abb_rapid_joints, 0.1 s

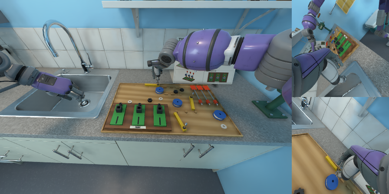R joints 125 21 -110 77 71 -50 51, 661 -42 98, 5 -4 -100, 96 26 4, 19, tips 15 30 124, 23 64 125, 6 64 125, -10 40 66. L joints 68 80 -36 102 116 -70 -82, 460 333 117, 34 0 -94, -1 100 -1, 33, tips 15 -23 124, 24 -71 126, 7 -71 125, -10 -40 66. Torso joints 444. Base. Head 2 44. Camera 163 3 422, 72 3 -69, 4 -100 0
T_ROB_R: MoveAbsJ [125.4,21.5,-109.7,76.9,71.0,-50.3,51.1], vmax, fine, tool0;
T_ROB_R: g_MoveTo 19.0;
T_ROB_R: Set_thumb [15.0,29.9,124.0];
T_ROB_R: Set_index [23.4,63.7,124.9];
T_ROB_R: Set_middle [6.1,64.1,125.1];
T_ROB_R: Set_ring [-10.0,40.0,66.2];
T_ROB_L: MoveAbsJ [67.8,80.5,-36.5,102.1,116.1,-70.1,-81.5], vmax, fine, tool0;
T_ROB_L: g_MoveTo 33.1;
T_ROB_L: Set_thumb [15.1,-23.0,124.2];
T_ROB_L: Set_index [23.9,-71.0,125.8];
T_ROB_L: Set_middle [6.5,-71.1,125.3];
T_ROB_L: Set_ring [-9.9,-39.9,65.7];
Set_torso [444.0];
Set_base [0.0,0.0,0.0];
Set_head [2.0,43.9];

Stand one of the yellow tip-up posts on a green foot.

T_ROB_R: MoveAbsJ [122.4,16.5,-108.7,64.7,72.2,-53.4,55.2], vmax, fine, tool0;
T_ROB_R: g_MoveTo 19.2;
T_ROB_R: Set_thumb [15.1,29.7,124.0];
T_ROB_R: Set_index [23.6,63.6,125.1];
T_ROB_R: Set_middle [6.1,64.1,125.5];
T_ROB_R: Set_ring [-10.0,39.9,66.6];
T_ROB_L: MoveAbsJ [67.7,80.5,-36.5,102.0,116.1,-70.1,-81.6], vmax, fine, tool0;
T_ROB_L: g_MoveTo 32.9;
T_ROB_L: Set_thumb [15.3,-23.5,124.3];
T_ROB_L: Set_index [23.9,-70.2,125.8];
T_ROB_L: Set_middle [6.5,-71.1,125.2];
T_ROB_L: Set_ring [-9.9,-40.6,65.1];
Set_base [0.0,-0.1,0.0];
